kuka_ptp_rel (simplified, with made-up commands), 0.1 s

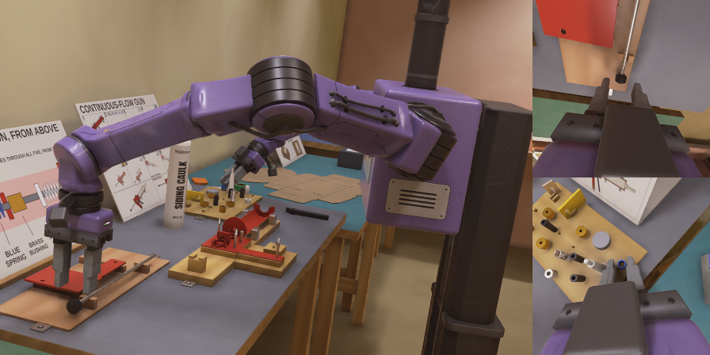R joints 89 76 50 44 14 -75 -83, 495 -640 29, 55 45 -70, 64 -77 0, 21. L joints 112 42 40 74 -40 -75 -62, 590 354 61, 0 0 -100, -98 19 0, 41. Torso joints 770. Base. Camera 228 1367 492, 7 -98 -21, -99 -10 12

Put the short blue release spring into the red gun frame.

R: PTP_REL {A1 -0.32, A2 -0.25, A3 0.00, A4 -0.34, A5 0.41, A6 -0.11, A7 -0.13}
L: PTP_REL {A1 -0.04, A2 -0.04, A3 0.02, A4 -0.07, A5 0.03, A6 -0.01, A7 -0.02}
